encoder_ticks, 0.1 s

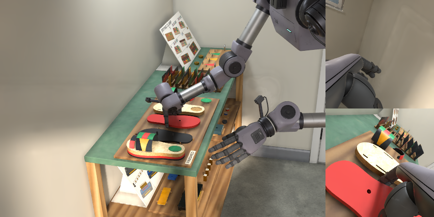R joints 24 -3 43 -35 -87 124, 467 -347 29, 0 0 -100, -41 -91 0, 85, tips 15 0 125, 25 99 127, 5 100 125, -11 40 65, -27 38 58. L joints -36 16 127 -33 -29 113, 390 323 296, 76 -38 -53, -52 -84 -14, 96, tips 15 12 123, 26 -105 124, 5 -106 125, -16 -106 122, -40 -102 103. Torso joints 679. Base. Camera 658 1403 1010, -8 -88 -46, -99 12 -6
2324,2015,2535,1646,1063,3463,85,15,0,125,25,99,127,5,100,125,-11,40,65,-27,38,58,1638,2227,3494,1667,1717,3331,96,15,12,123,26,-105,124,5,-106,125,-16,-106,122,-40,-102,103,679,0,0,2048

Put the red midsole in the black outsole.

2300,2013,2598,1635,1046,3419,69,15,15,125,25,95,127,5,89,125,-11,40,62,-27,38,57,1637,2227,3494,1666,1717,3332,96,15,12,123,26,-105,124,5,-106,125,-16,-106,122,-40,-102,103,679,0,0,2048
